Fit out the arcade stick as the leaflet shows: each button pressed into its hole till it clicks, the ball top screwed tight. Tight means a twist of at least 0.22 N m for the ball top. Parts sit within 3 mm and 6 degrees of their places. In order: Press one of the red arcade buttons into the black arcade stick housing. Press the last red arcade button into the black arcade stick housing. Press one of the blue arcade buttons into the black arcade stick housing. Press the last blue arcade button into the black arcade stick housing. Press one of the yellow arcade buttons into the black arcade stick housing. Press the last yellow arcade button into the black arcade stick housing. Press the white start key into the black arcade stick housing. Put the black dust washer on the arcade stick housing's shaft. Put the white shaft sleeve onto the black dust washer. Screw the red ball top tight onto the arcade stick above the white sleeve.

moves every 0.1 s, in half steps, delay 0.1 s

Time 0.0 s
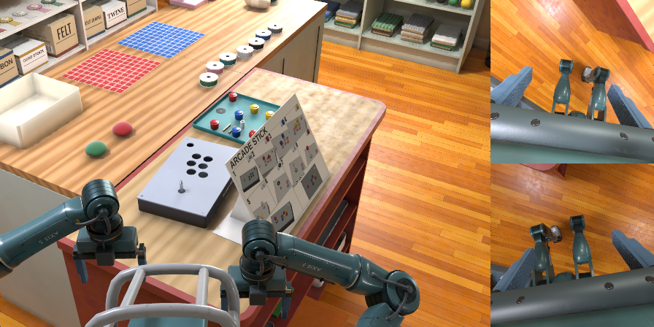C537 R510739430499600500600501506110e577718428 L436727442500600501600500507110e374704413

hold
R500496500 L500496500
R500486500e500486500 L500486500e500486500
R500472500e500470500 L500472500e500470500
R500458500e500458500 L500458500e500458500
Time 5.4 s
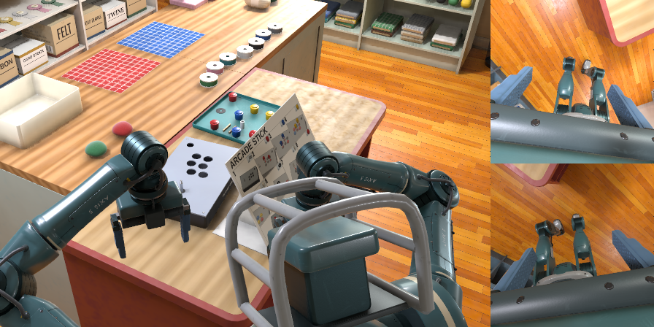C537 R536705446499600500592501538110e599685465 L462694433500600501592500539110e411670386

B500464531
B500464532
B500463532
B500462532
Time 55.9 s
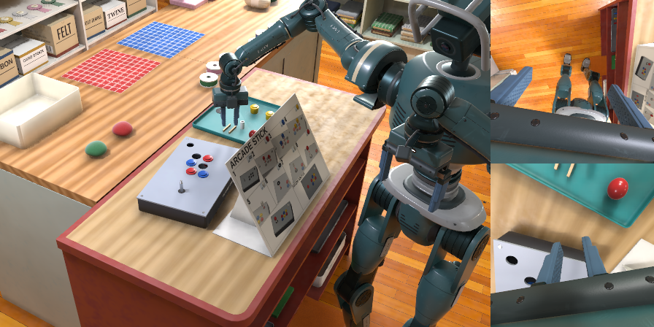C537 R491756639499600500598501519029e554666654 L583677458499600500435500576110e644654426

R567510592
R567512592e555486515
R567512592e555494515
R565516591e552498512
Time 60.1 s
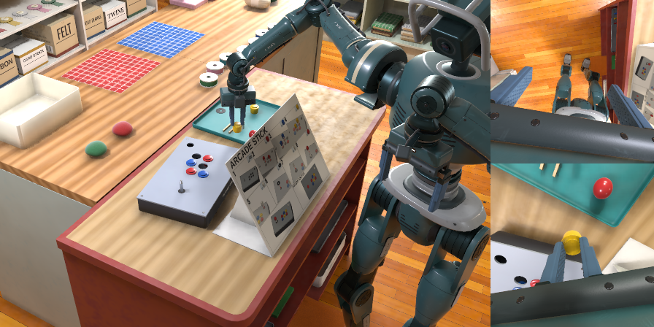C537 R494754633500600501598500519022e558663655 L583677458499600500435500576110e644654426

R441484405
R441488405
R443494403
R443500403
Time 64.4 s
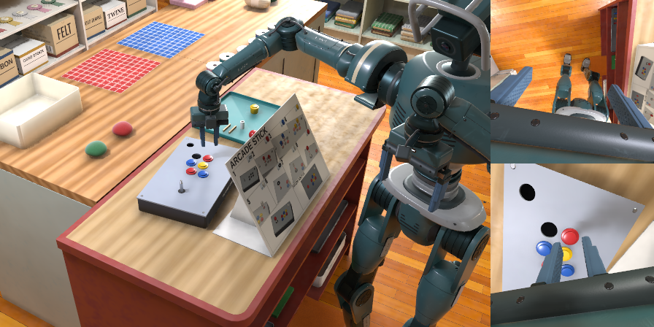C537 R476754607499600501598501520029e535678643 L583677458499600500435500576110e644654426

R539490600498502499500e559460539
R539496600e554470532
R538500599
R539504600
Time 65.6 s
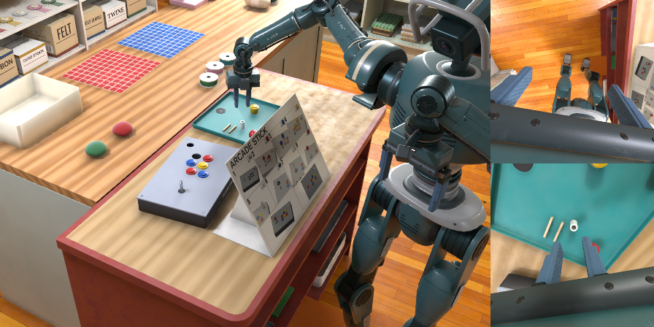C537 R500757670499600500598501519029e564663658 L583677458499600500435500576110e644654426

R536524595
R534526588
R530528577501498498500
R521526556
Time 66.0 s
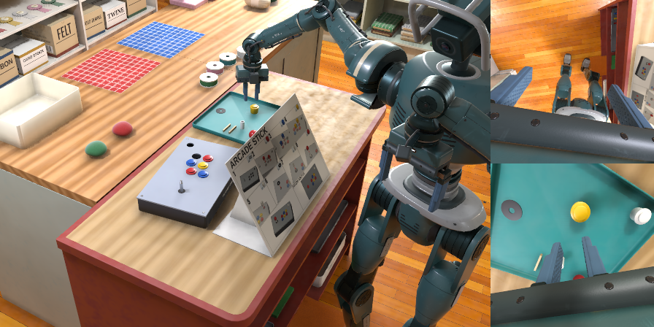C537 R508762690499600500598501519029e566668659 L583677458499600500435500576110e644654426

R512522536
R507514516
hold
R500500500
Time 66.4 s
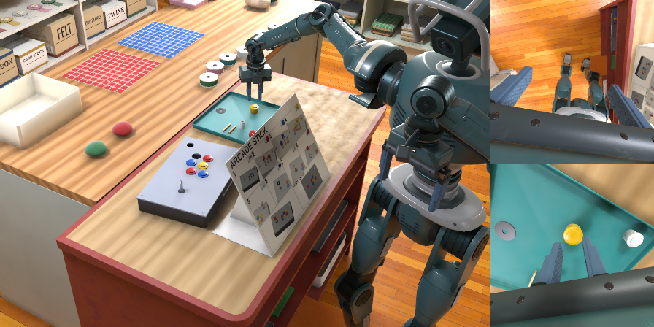C537 R511766696500600501598500520029e564673659 L583677458499600500435500576110e644654426

hold
R500502500
R500516500
R500530500
R500532500e494526501
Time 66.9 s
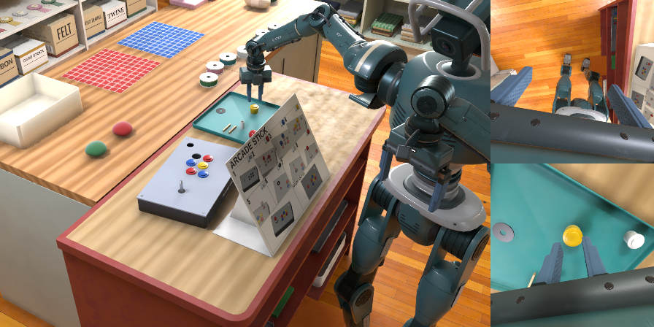C537 R511768696500600501598500520029e564673659 L583677458499600500435500576110e644654426

R500524500e497520500
R500518500
R500514500
R500510500
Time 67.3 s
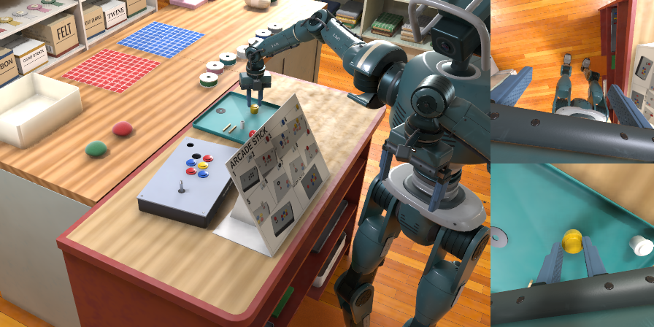C537 R511773696500600501598500520029e562678659 L583677458499600500435500576110e644654426

hold
hold
R500502500500502500483
hold
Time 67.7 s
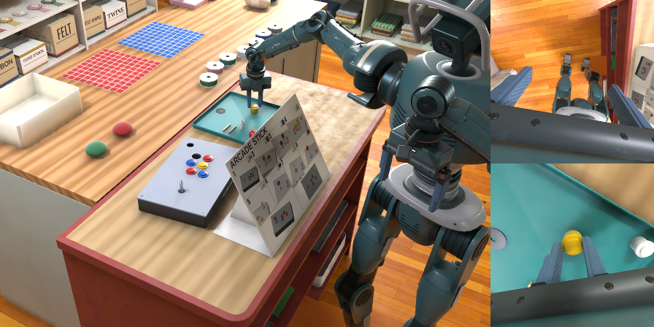C537 R511774696500600501598500519029e562678659 L583677458499600500435500576110e644654426

hold
hold
hold
hold
R495488491
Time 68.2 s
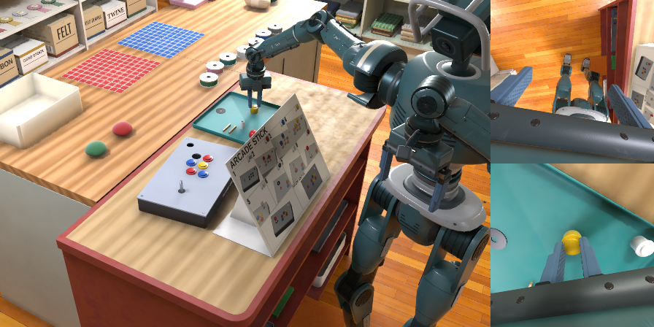C537 R511774696500600501598500519022e562678659 L583677458499600500435500576110e644654426

R488472477
R479462456
R467462436
R459466421
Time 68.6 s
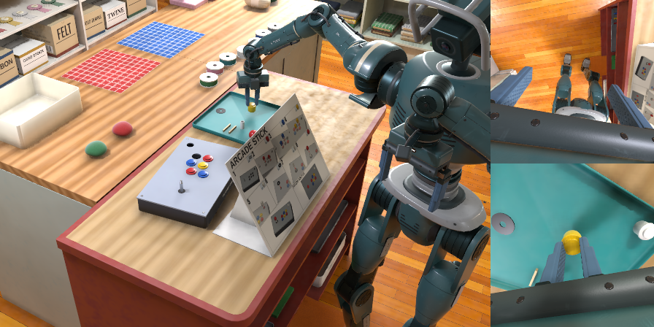C537 R507768690500600501598500519022e563673659 L583677458499600500435500576110e644654426

R455470413
R453476409
R453478406e481492492
R451480405e481500492
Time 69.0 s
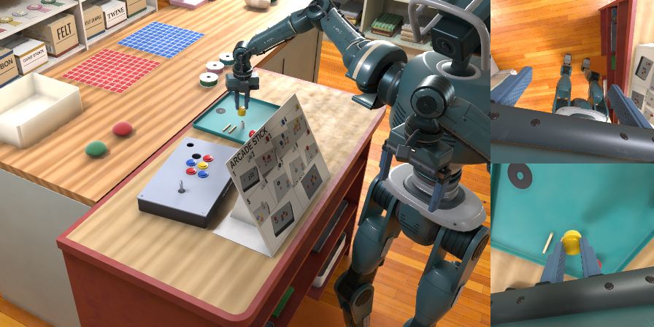C537 R498762671500600501598500519022e560667657 L583677458499600500435500576110e644654426

R452482408
R452486408
R452486408
R452488408
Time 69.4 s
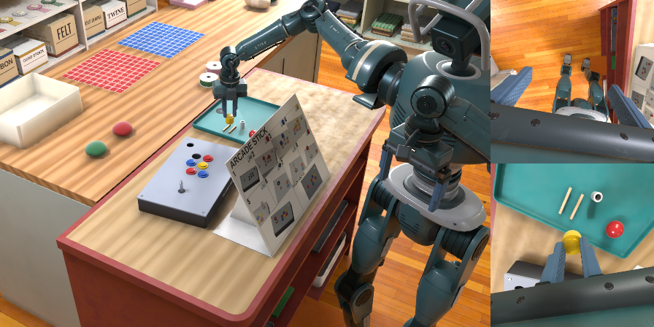C537 R487758652500600501598500519022e555667655 L583677458499600500435500576110e644654426

R452490408
R451492405
R451492405
R450494407500500503500
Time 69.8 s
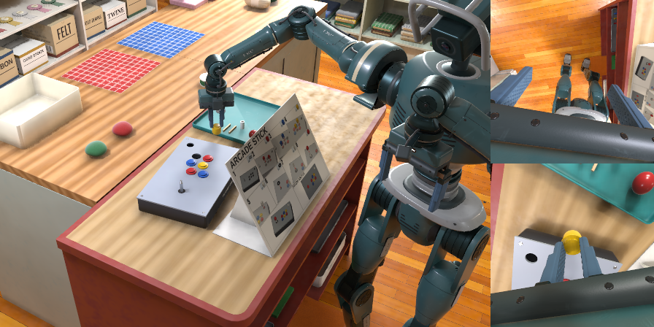C537 R477756632500600501598500519022e545671650 L583677458499600500435500576110e644654426

R450496407
R454500412
R460506423
R471512444
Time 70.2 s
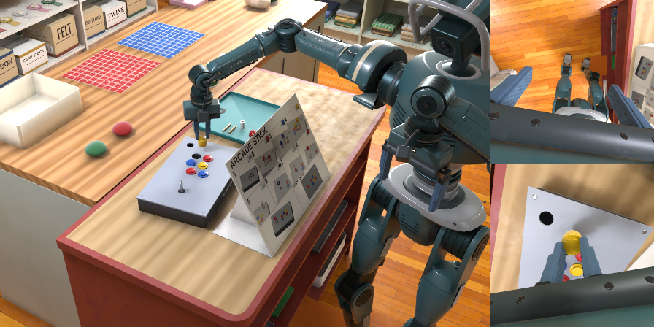C537 R467756613499600501598501519022e535679643 L583677458499600500435500576110e644654426

R480514465
R491508482
R498504493
R500500500
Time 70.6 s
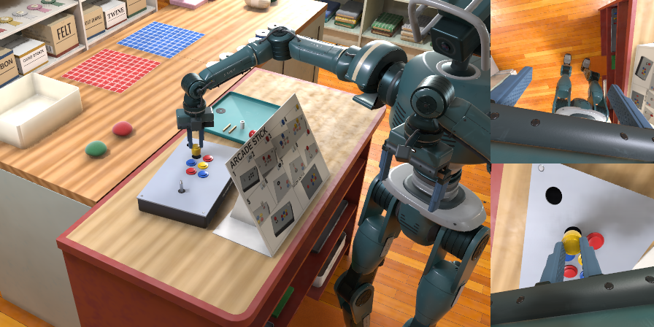C537 R464758606499600501598501518022e529683637 L583677458499600500435500576110e644654426

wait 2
R500508503
R500516503500498500500
R502520501
R500520500
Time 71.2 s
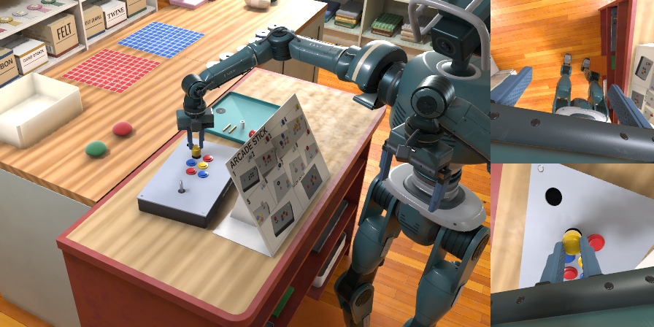C537 R464759606499600501598501519022e529683637 L583677458499600500435500576110e644654426

R500522500
R500526500
R499528502
R499526502
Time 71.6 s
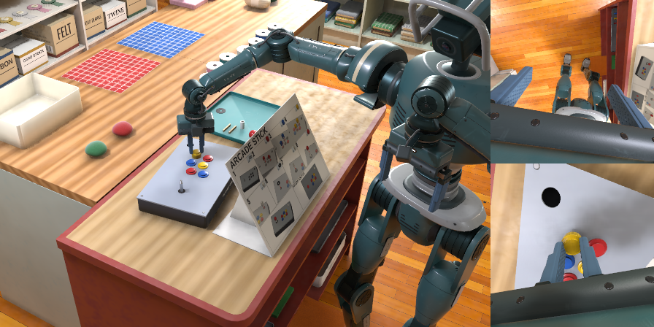C537 R464764606499600501598501519022e529684636 L583677458499600500435500576110e644654426

R500516500
hold
hold
R499504502
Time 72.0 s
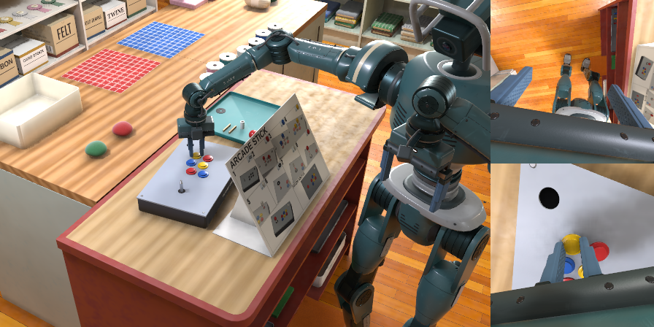C537 R464766606499600501598501519022e528685635 L584677458499600500435500576110e644654426

R499498502
hold
hold
hold
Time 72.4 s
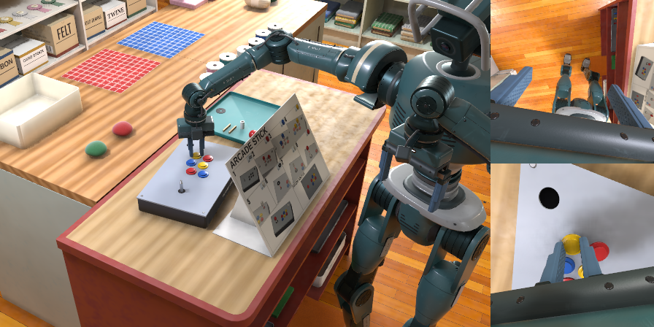C537 R464766606499600501598501519022e528685635 L583677458499600500435500576110e644654426

R499498502500500500514
R499498502500500500507
hold
hold
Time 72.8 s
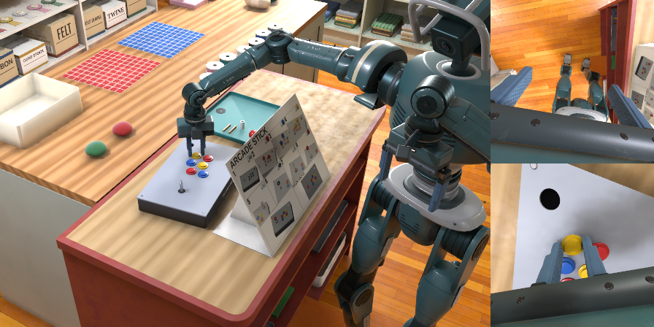C537 R464766607499600500598501519029e528685635 L583677458499600500435500576110e644654426

R506494505
R517486517
R530480536
R546480554
R557482569501500498495
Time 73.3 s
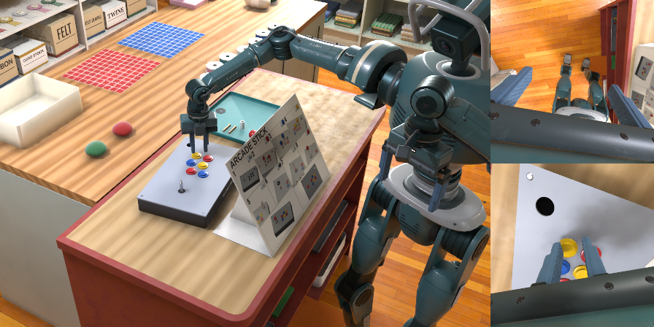C537 R467763610499600501598501519029e531682639 L583677458499600500435500576110e644654426

R564484576e560454550
R567486579498500499500e565458547
R568490580
R567492582
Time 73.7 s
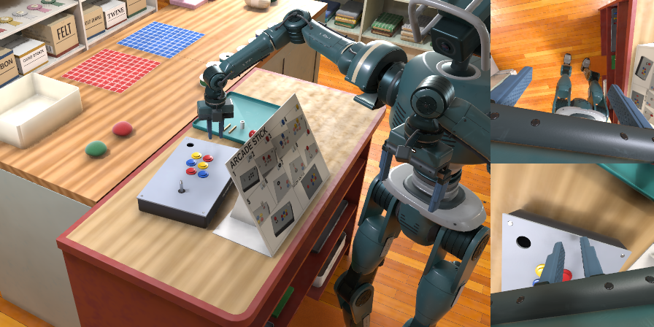C537 R480760626499600501598501519024e544673649 L583677458499600500435500576110e644654426

R567494582
R568494580
R568494580e563472521
R568496580e563478518
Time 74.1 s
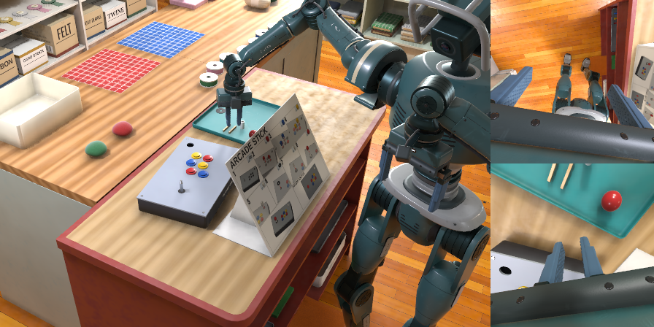C537 R494758643499600501598501520024e557663655 L583677458499600500435500576110e644654426

R567498579e561480514
R566500581e558484512
R566500581e556490510
R567502582e553494508
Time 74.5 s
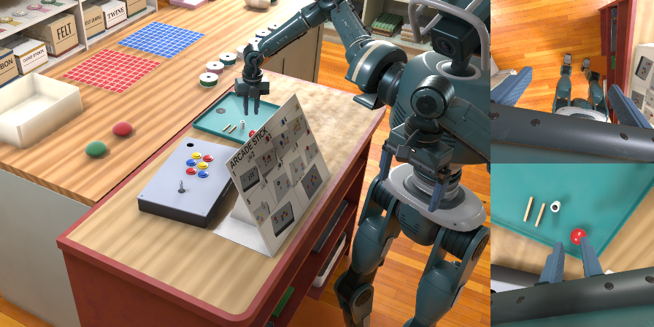C537 R509758660499600501598501520024e570659659 L583677458499600500435500576110e644654426

R568504580e552498507
R567508579e549506507
R566512581e546514507
R564516576e539518506
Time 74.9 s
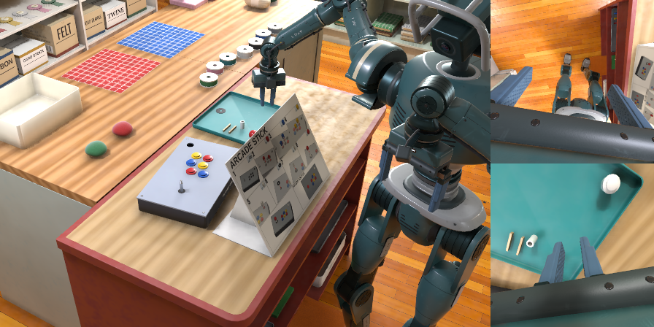C537 R523759677499600501598501520024e581659660 L583677458499600500435500576110e644654426

R559520570e533526507
R543524554
R527528533
R514522517
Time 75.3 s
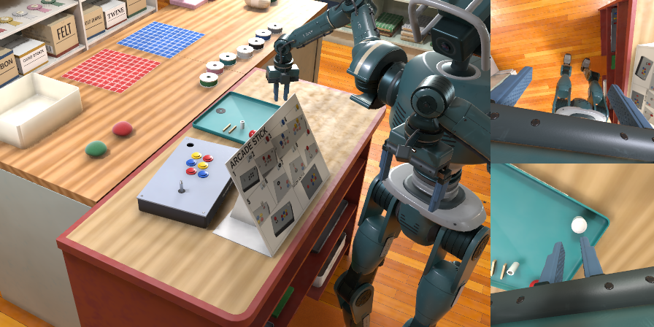C537 R535763692499600501598501520024e589664662 L583677458499600500435500576110e644654426

R505510507
hold
hold
R500516500
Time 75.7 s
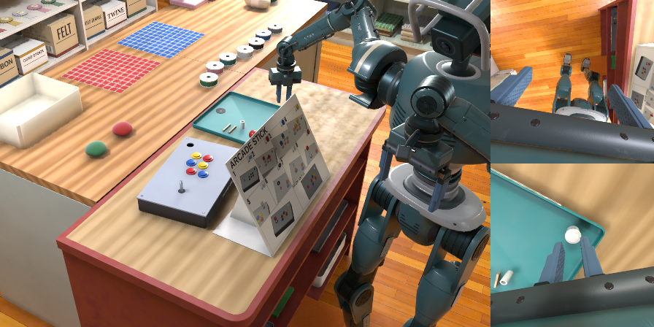C537 R537766694499600501598500520024e589666662 L583677458499600500435500576110e644654426

R500532500
R500534500
R500524500
R500518500
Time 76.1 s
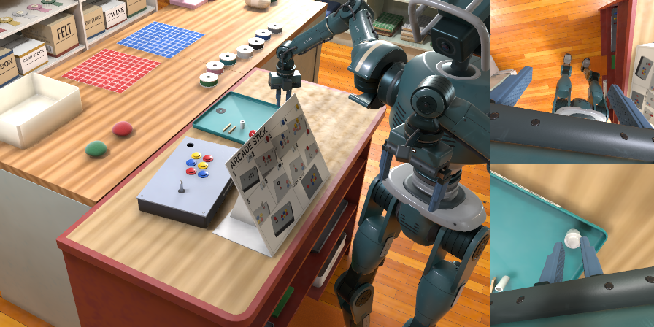C537 R537771694499600501598500520024e587669662 L583677458499600500435500576110e644654426

R500516500
hold
hold
R498502499500500500484
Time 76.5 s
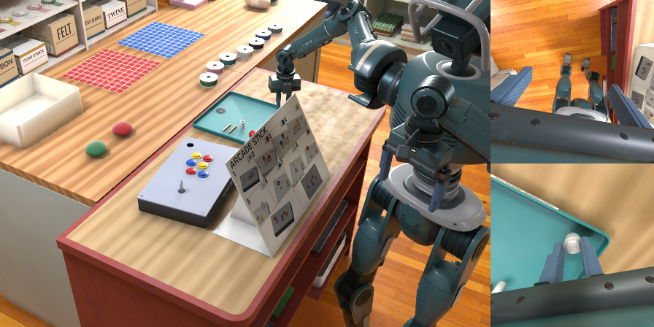C537 R537774694499600501598500520024e587671663 L583677458499600500435500576110e644654426

hold
hold
hold
hold
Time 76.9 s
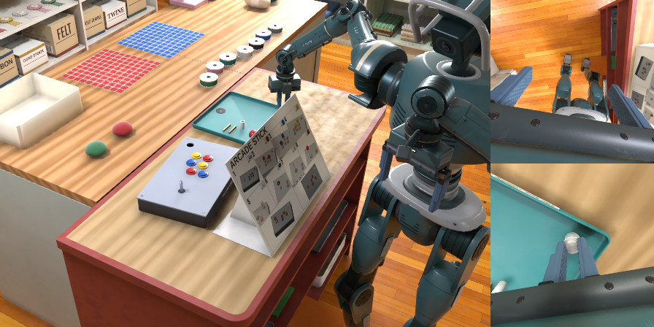C537 R537773694499600501598500520016e586671663 L583677458499600500435500576110e644654426

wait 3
R489492488
R475480477
R455472460
R441472446
